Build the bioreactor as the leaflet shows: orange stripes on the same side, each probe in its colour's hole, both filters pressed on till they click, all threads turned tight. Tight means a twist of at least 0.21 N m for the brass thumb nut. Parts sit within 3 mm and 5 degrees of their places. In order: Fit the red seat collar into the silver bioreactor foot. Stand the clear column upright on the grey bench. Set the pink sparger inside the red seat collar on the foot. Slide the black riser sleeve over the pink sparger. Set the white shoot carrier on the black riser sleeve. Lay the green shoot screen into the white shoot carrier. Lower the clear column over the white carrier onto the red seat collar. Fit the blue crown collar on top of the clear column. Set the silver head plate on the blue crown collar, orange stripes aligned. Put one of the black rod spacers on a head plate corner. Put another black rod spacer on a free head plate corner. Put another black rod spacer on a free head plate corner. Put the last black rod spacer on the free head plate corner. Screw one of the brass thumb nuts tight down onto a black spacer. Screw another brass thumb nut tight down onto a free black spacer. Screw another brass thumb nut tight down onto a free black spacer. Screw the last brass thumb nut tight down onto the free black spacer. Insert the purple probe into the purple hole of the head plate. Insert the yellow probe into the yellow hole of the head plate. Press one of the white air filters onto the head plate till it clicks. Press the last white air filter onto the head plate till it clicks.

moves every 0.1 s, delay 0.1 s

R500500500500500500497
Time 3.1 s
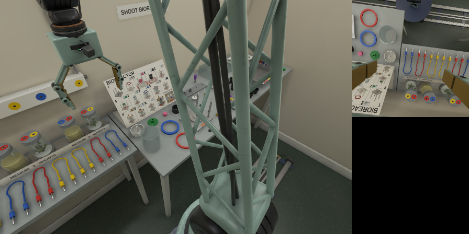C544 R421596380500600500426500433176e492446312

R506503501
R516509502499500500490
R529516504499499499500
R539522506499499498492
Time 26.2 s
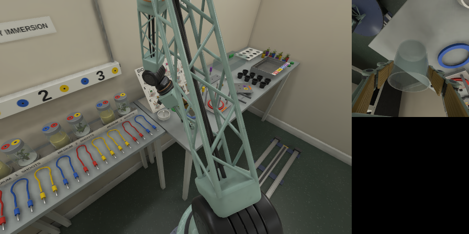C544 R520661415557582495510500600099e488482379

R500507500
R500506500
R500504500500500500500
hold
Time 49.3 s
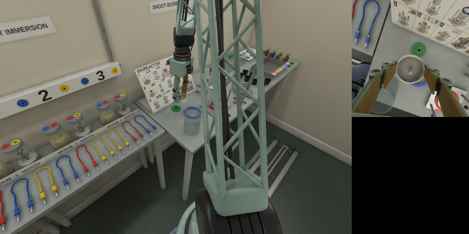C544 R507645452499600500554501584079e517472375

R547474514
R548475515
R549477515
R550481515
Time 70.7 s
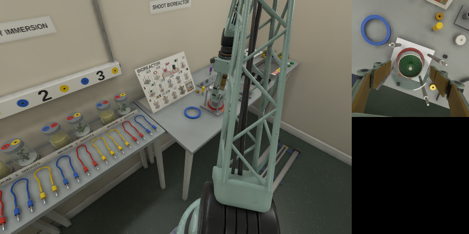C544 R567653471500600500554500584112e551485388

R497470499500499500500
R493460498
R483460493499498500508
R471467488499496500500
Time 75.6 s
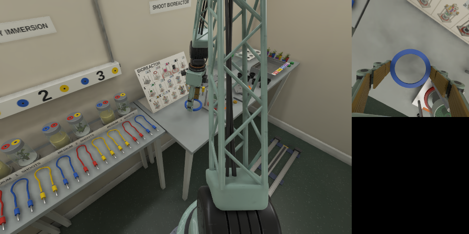C544 R525658453500600501539499592112e527478383

R511450505499501500500
R520454509499502500500
R529460513499502500500
R538468517499503500500
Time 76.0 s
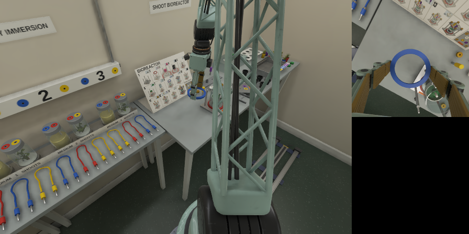C544 R530637455500600500540500592112e530469372

R543478518500504500500
R546488520500504499500
R548497520500504499500
R547510520500504498500
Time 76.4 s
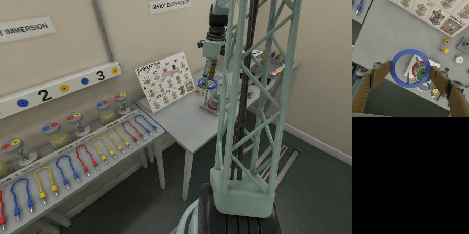C544 R547626462498600500544501590112e539468371

R543520518501504498500
R531528513
R519530508501502498500
R509526504
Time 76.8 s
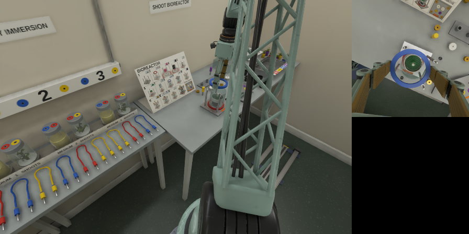C544 R564633470498600499549502587112e548476379

R503519501
R500510500
R499503500501500500500
hold
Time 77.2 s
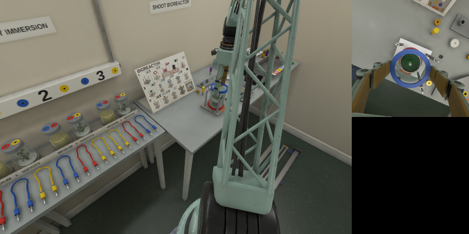C544 R567641471500600499550500587112e550480383

hold
hold
hold
R501504500
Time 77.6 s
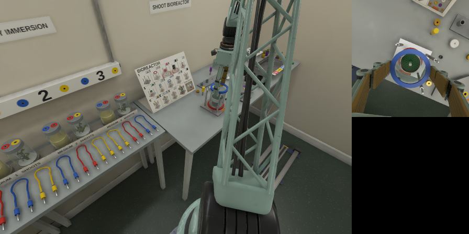C544 R567641471500600500550500587112e550479383

R501508500
R500509500
R500507500
R500506500
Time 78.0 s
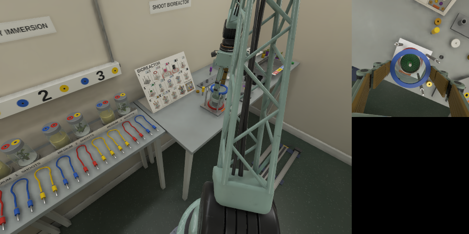C544 R567644471500600500550500587112e550481384

R500506500
R500504499
hold
hold
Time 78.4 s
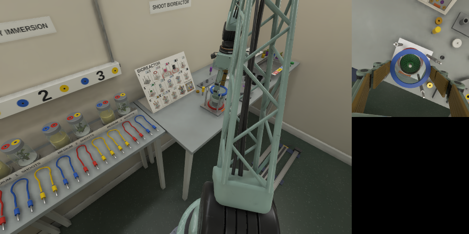C544 R567646471500600500550500587113e550482385

hold
R500501500500500500513
hold
hold
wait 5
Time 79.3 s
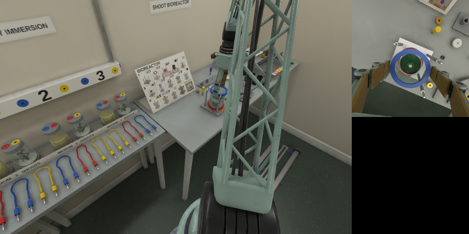C544 R567646471500600500550500587124e551482385

R500495500
R500486501
R500477500
R500473500
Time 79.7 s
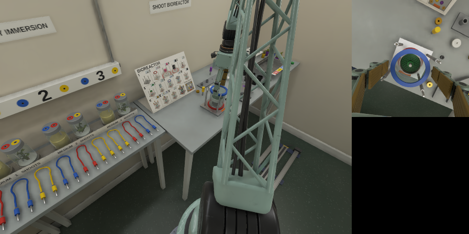C544 R567643471500600500550500587126e550480384

R500475500
R500480500
R500489500
hold
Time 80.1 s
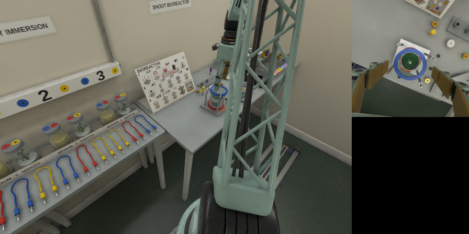C544 R567633471500600500550500587126e549476379

hold
hold
hold
B500499500
B500493500
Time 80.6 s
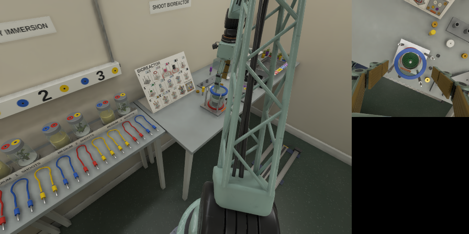C544 R567632471500600500550500587126e549476379

B500482500
B500468500
B500457500
B500448500
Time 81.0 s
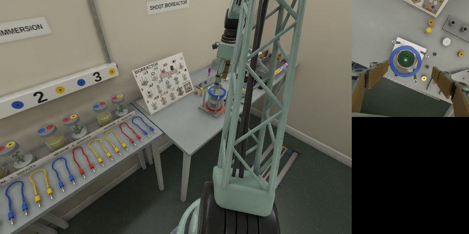C544 R567632471500600500550500587126e549476379

R500500500 B500443500
B500440500
B501442500
B501446500
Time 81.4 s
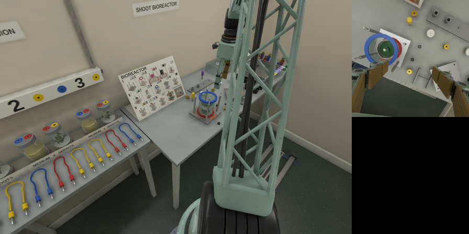C544 R567632471500600500550500587126e549476379

B500453500
B500463500
B500475500
B500488500
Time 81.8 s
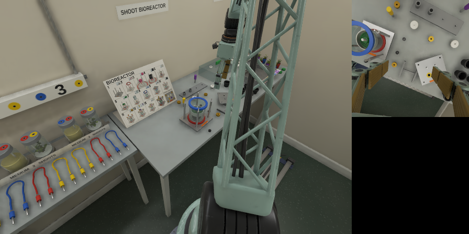C544 R567632471499600500550501587126e549476379

hold
hold
hold
hold
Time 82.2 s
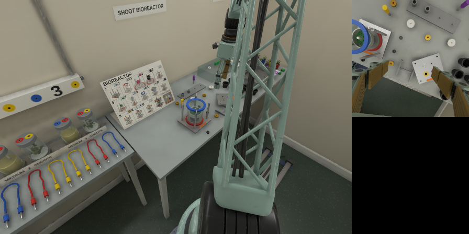C544 R567632471500600500550501587126e549476379

hold
R502509502500499500503
R506520505499496500522
R515530511498491500500
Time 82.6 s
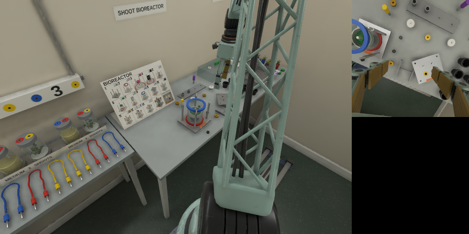C544 R567633471500600500549500587126e550476380

R522533517497487500531
R527533521497485500500
R528533522498484499500
R529533521498484498500
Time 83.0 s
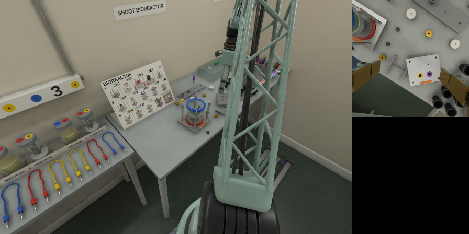C544 R575646477500600495533505594168e555489391

R527533521499484498500
R521534517499487498500
R515530511500491498500
R508524507
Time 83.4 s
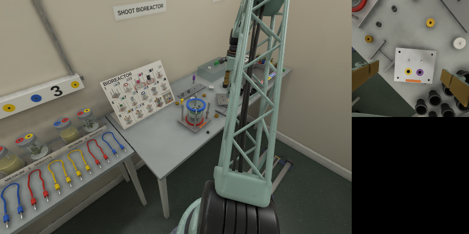C544 R586661486502600491511509599168e562504403

R504516503502498499500
R501508500
R500502500501500499500
hold
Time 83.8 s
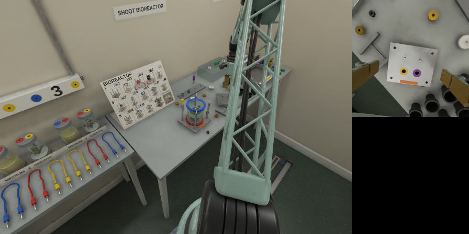C544 R589669488503600491507509599168e563510407

hold
R501509500
R501516500499501499500
R501520500
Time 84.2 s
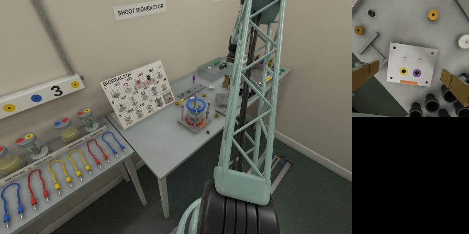C544 R589669488504600492507508599168e563510407

R500517500
R500514500
R500511500
R500505500
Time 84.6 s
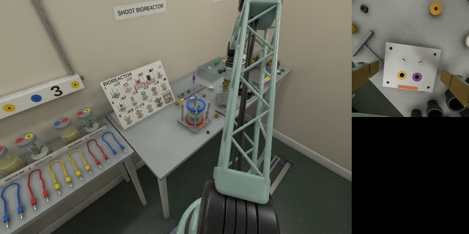C544 R589677488504599490508509599168e564515410

hold
hold
R500500500500500500474
hold
hold
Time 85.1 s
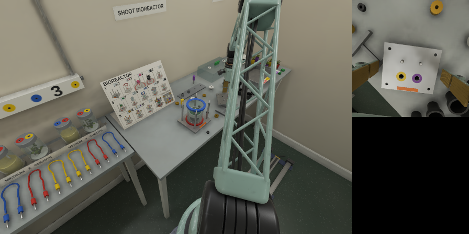C544 R589678488505599490508509599168e564516411

hold
hold
hold
hold
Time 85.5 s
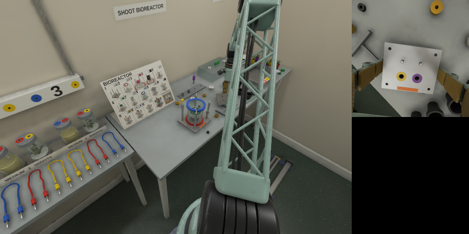C544 R589678488504599490508509599149e564516411

R500500500500500500492
hold
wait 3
R500490500
R499478499
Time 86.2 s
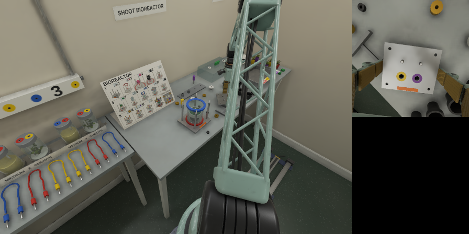C544 R589678488505599490508510599149e564516411

R496462495500502500500
R491452491500503500500
R484451485500505501500
R478455480500507501500
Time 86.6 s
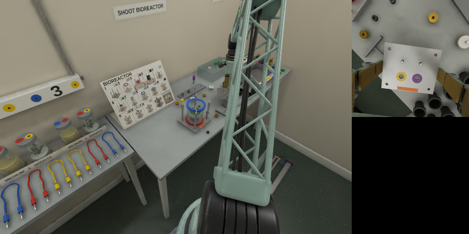C544 R586662485504600491511508599149e561506405

R473462474500509501500
R470465471500510501500
R469470470500510501500
R467472468500511502500
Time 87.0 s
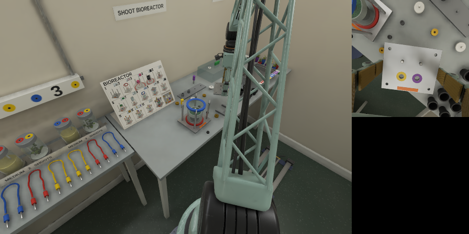C544 R575647474503600494525505597149e555489392

R465476467500511502500
R465478466499511501500
R465481466499512501500
R464482465500512501500
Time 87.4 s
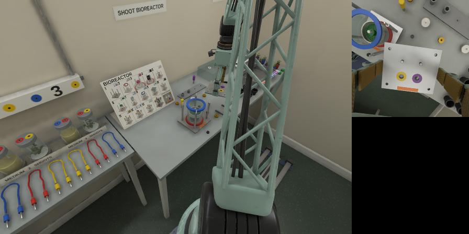C544 R561637460502600496541503591149e546475378

R463485464500512502500
R462487464500512502500
R463491464500512501500
R463494464500512501500
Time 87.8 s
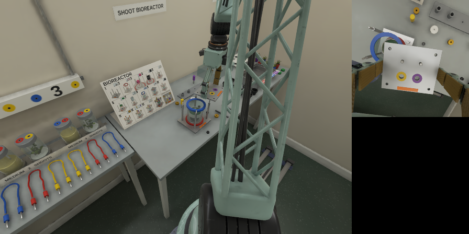C544 R545631444501600499557501582149e538464364

R466500468500511501500
R473504474499509501500
R483508483499505501500
R491509491499503502500
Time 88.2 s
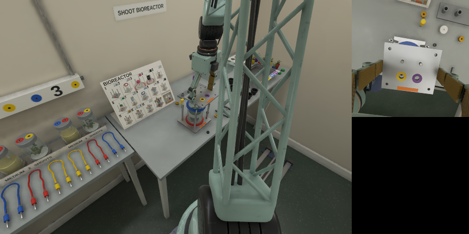C544 R532632432501600501569499573149e531458354

R496506496
R499502499
hold
hold
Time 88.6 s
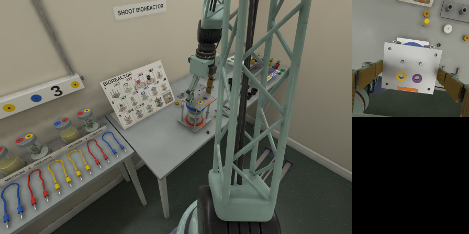C544 R530634430499600500570500571149e530458356

R495502505
R491505509
R491509509499500499500
R494509506
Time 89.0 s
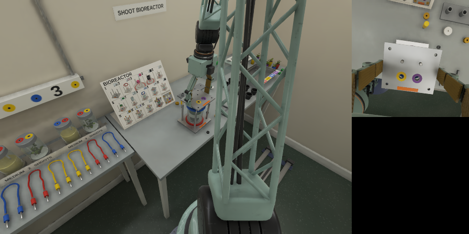C544 R528636433500600499570500571149e529460357

R497508503
R499506500
R500508499
R500510500
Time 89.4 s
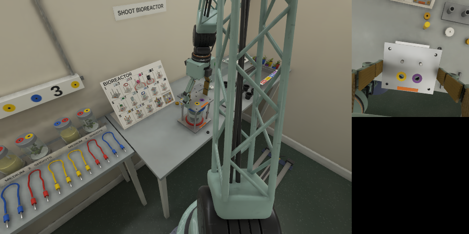C544 R527640434500600499570500571149e528462362

R500511501
R500509500
R500505500
hold
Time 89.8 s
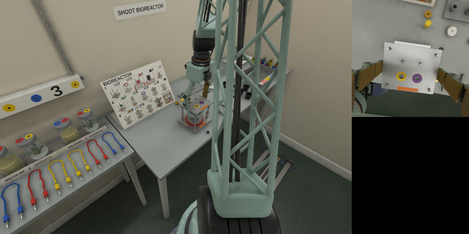C544 R527645434500600499570500571149e528464365

hold
hold
R500501500500500500512
hold
hold
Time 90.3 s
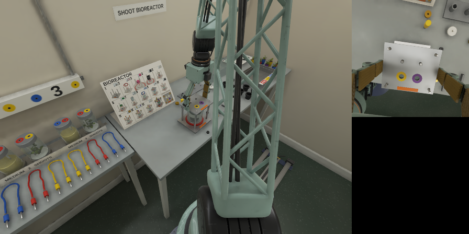C544 R527645434500600499570500571149e528465366

hold
R500498499
R500489499
R502478497500500500460
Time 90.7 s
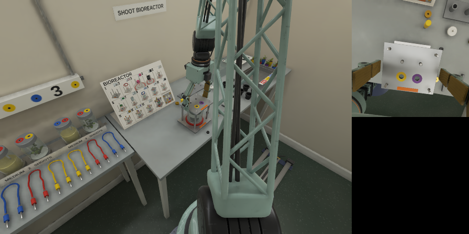C544 R527645434500600499570500571161e528465365

R508469490500500500460
R515468481500499500460
R521476473500499500460
R525489467500499500460
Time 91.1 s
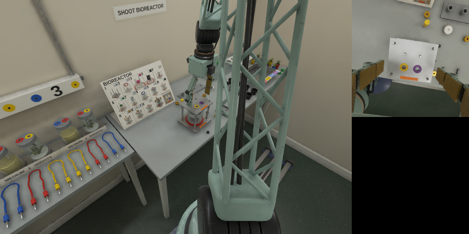C544 R530634430500600500570500572140e530458354

R525507467499499500460
R523521470499499500460
R519536476499499499460
R515545480499500499460
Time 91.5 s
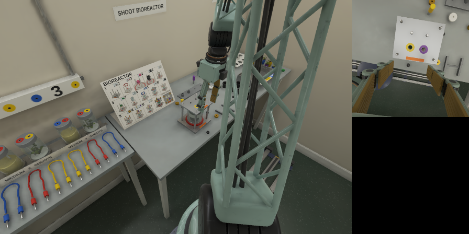C544 R541635416499600501568500573091e535454347

R510552488499500499460
R506552493
R502547496
R501540499
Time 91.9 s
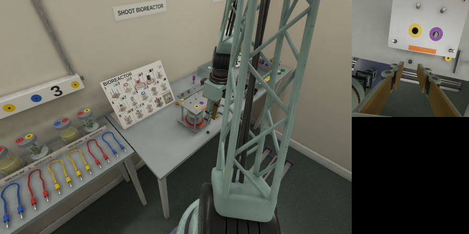C544 R545656410499600500568500573037e540463363

R500529500
R500519500
R500508499
R500502500
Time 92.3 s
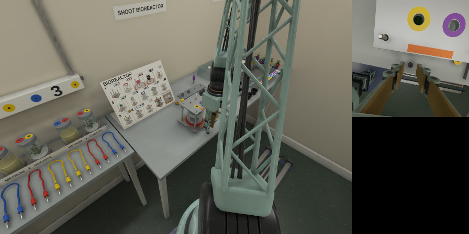C544 R546669410500600500568500573037e542472375

hold
hold
R500507500
R500513500
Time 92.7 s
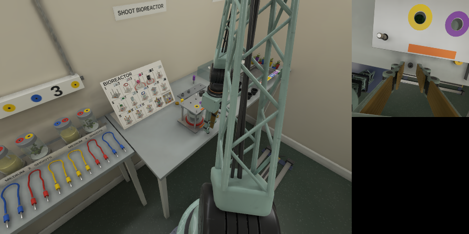C544 R546670410500600500568500573037e541472376

R500514501
R500511500
R500509500
R500509500
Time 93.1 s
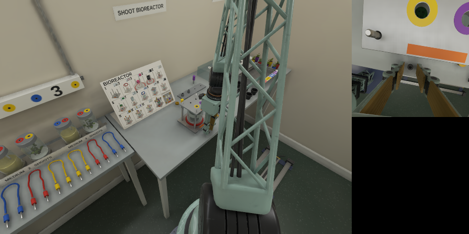C544 R546675410500600500568500573037e542476381

hold
hold
hold
R500500500500500500476
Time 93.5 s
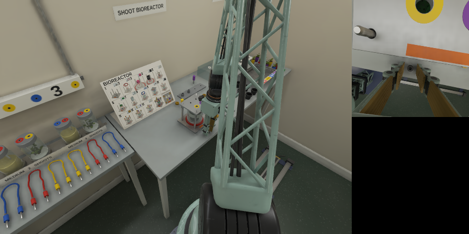C544 R546677410500600500568500573037e542478383

hold
hold
hold
hold
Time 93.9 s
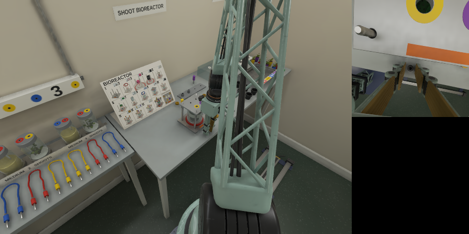C544 R546677410500600500568500573022e542478383

hold
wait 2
R500490500
R500478500
R500464499
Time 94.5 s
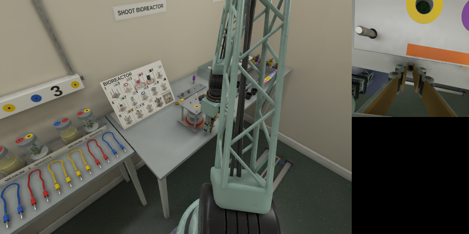C544 R546676410500600500568500573016e542477381

R500456500
R498451500
R495450502
R490451502
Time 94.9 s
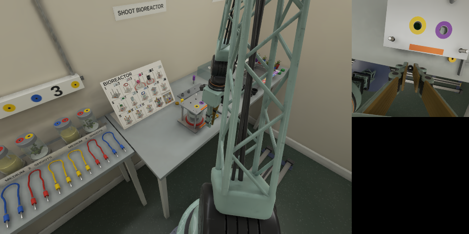C544 R545658410500600501568499573016e540464365

R485452502499499500500
R479456504499499500500
R473461506
R470472506499499501500
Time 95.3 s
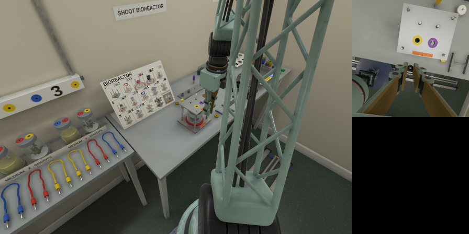C544 R539637411501600501568499574016e534454346

R471484505
R479496505
R487504503
R494505502
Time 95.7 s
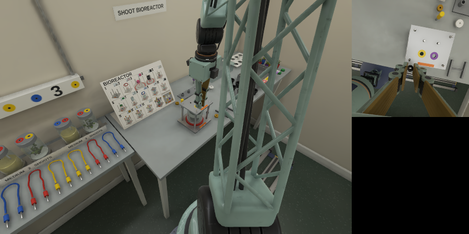C544 R528629413501600500567499574016e528451341

hold
hold
hold
R497507502
